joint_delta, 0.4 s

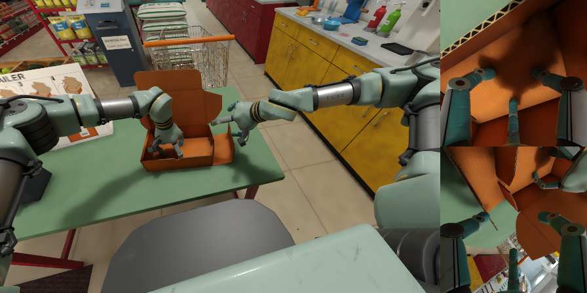R joints 102 54 -114 128 -149 49 -134, 529 -156 142, 61 41 -67, 52 44 74, 92, tips 0 -54 147, 47 27 147, -47 27 147. L joints 91 16 -108 81 -111 86 124, 543 59 17, 0 -1 -100, 11 99 -1, 74, tips 0 45 147, 37 -23 146, -39 -24 147. Torso joints 316. Base. Camera 97 -20 546, 62 -16 -77, -25 -97 0

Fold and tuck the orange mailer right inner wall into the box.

R426530550483495456597499t500499499i500500500m500500500 L490494495497494494506510t500500500i507491502m497495501 B500500500
